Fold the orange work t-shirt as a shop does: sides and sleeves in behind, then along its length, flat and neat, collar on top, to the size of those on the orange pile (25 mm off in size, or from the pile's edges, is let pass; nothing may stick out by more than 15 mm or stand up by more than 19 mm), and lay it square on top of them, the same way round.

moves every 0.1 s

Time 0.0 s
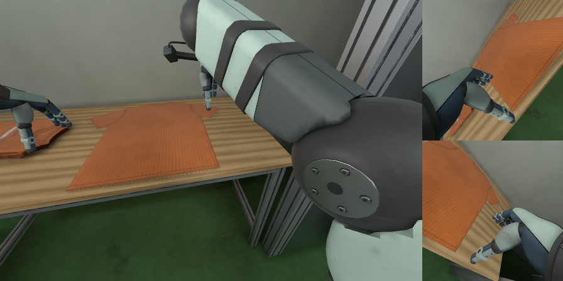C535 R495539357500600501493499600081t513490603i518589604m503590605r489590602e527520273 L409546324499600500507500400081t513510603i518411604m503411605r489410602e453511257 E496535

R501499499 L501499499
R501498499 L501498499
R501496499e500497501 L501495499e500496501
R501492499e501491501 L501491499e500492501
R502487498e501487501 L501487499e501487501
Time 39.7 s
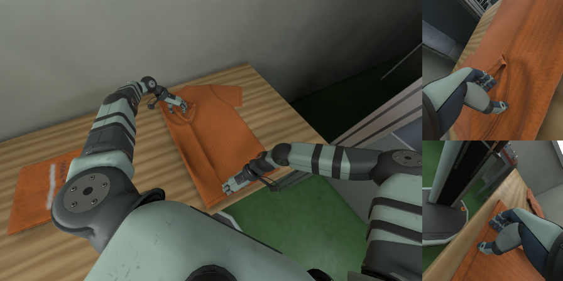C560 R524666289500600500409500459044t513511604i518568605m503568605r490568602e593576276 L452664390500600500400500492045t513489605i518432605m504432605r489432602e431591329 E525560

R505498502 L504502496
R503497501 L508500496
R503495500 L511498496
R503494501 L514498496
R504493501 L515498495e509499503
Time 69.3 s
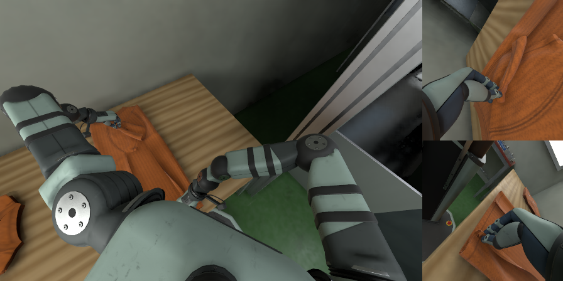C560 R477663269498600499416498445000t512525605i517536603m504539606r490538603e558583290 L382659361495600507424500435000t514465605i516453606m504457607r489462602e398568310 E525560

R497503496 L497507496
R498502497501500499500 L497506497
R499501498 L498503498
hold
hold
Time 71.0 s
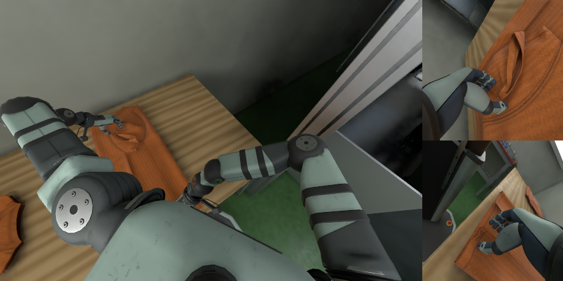C560 R474664267500600500416500445045t513511605i518568605m503568605r490567602e554583290 L378662359494600507424500435044t513489604i518432605m503432605r489433602e395572307 E525560

R497500496 L498498497
R498500497 L499499497
R498500497 L499499496
R498499497 L498498496
R498499497 L498498496
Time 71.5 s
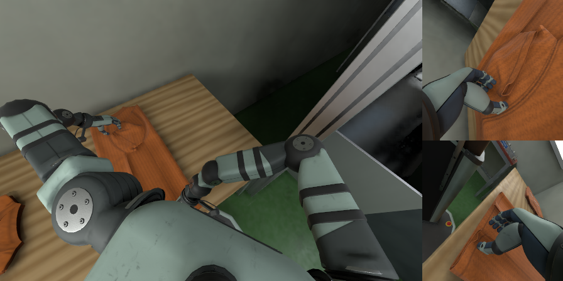C560 R473664266500600500416500445045t513511605i518568605m503568605r489568602e552584290 L376662358494600507424500435044t513489604i518432605m503433605r489433603e394573306 E525560

R497499497 L498498496
R497500497 L499498496
L500498497
hold
hold
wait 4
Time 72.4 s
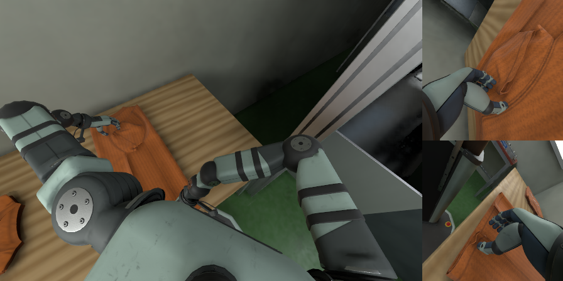C560 R472664265500600500416500445045t513511605i518568605m503568605r489568602e551584290 L376662357494600507424500435044t513489604i518432605m503433605r489433603e394574305 E525560

R501496499 L502494497
R501493499 L502490497
R501491499 L502486497
R501489499e501498500 L502484496
R500487499e503497500 L503482496
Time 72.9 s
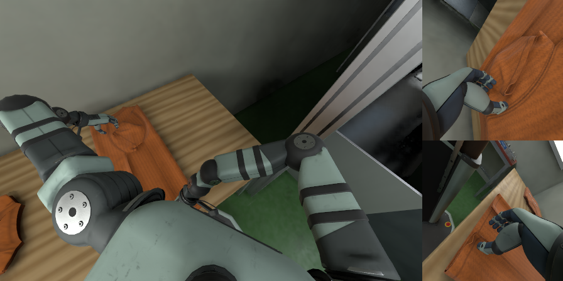C560 R472660265500600500416500445045t513511605i518568605m503568605r489568602e552582290 L376658357494600507424500435044t513489604i518432605m503433605r489433603e395570307 E525560

R501487499500501500500e501493501 L504482495
R503487500500504500500 L506481495500499499500
R505487501500507500500 L508481495499498499500
R509487503500510500500 L514481496499497499500e511477507
R513487505500512500500 L519481496499496499500e513471506
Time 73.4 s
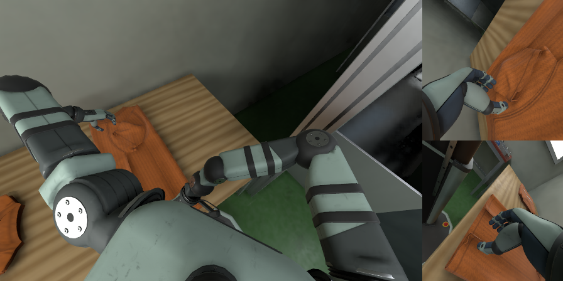C560 R474653266500600500411500454045t513511605i518568605m503568605r489568602e557579290 L380648355496600506425501433044t513489604i518432605m503433605r489433603e401560311 E525560

R518487507500513500500 L525481496498496499500e517470507
R523488510500513500500 L531482497498496499500e523471510
R527488512500512500500 L538482498499496499500
R530488514500512500500 L542482499499497499500
R534488516500512500500 L546482499498497498500
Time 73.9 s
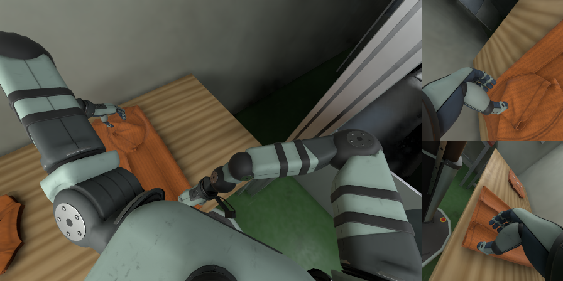C560 R486647273500600500403500476045t513511605i518568605m503568605r489568602e574574287 L397639355497600503431500428044t513489604i518432605m503433605r489433603e415543317 E525560

R537488516500512500500e540490483 L550483499498496498500e519487506
R538488517500512499500e539491480 L551484499499496499500e540476506
R536490516500510499500 L549484498499497500500e544479506
R531492514500508500500 L543487499499498499500
R524494510500507500500 L533491499499498499500
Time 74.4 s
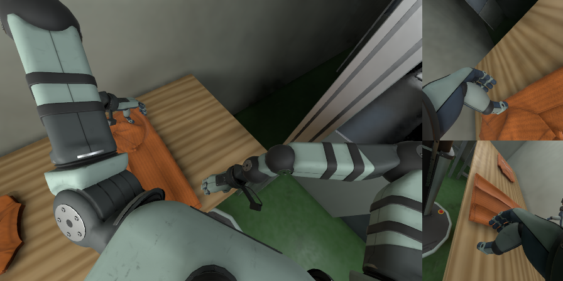C560 R503641281500600500400500495045t513511605i518568605m503568605r489568602e593569276 L421631355499600501435500424044t513489604i518432605m503433605r489433603e435531319 E525560

R512496505 L517495499
R504498501
L500499499
hold
R500500499
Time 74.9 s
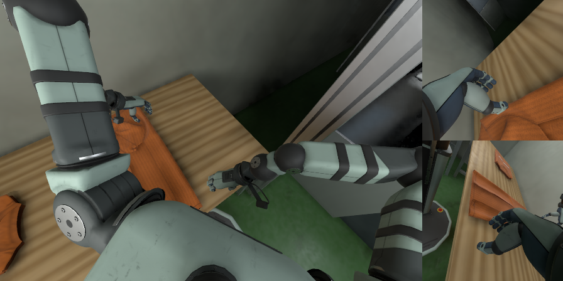C560 R508640284500600500400500499045t513511605i518568605m503568605r489568602e596568274 L427630355500600500436500423044t513489604i518432605m503433605r489433603e439529319 E525560

hold
B499500502
B496498508
B492496517
B487495527
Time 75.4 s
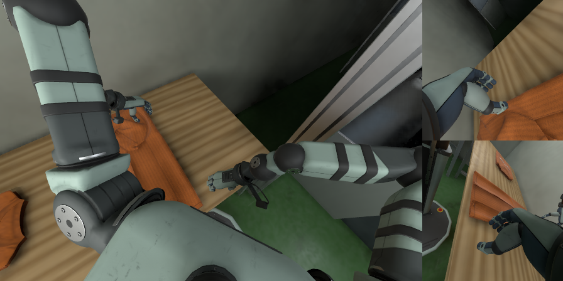C560 R508640283500600500400500499045t513511605i518568605m503568605r489568602e596568273 L427630355500600500436500423044t513489604i518432605m503433605r489433603e438529318 E525560

B483493536
B479490545
B476489553
B473488558
B470486565
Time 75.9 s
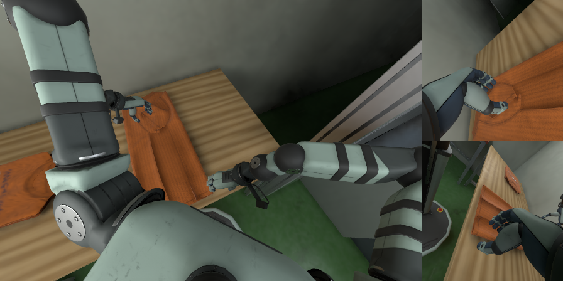C560 R508640283500600500400500499045t513511605i518568605m503568605r489568602e596568274 L427630355500600500436500423044t513489604i518432605m503433605r489432603e439529319 E525560

B467484570
B465483575
B465482577
B463482581
B463482581
